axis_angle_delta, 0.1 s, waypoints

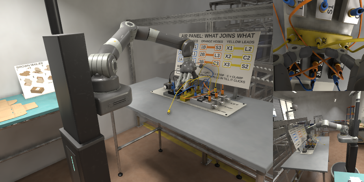R 698 -26 84, -1 -13 -99, -100 -5 2, 26, tips 0 -26 158, 30 119 162, 0 24 160, -30 122 160. Base. Camera -375 -801 521, 58 75 -32, 77 -63 -8

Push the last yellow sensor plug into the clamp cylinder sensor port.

position: 0.1 0.5 3.5; rotation: 0.32 -0.95 0.00 6.0; gripper: 2.7; thumb: 0.0 0.0 0.0; index: 0.0 0.6 -0.6; middle: 0.0 0.0 0.0; ring: 0.0 0.3 -0.3
base: 0.0 0.0 0.0
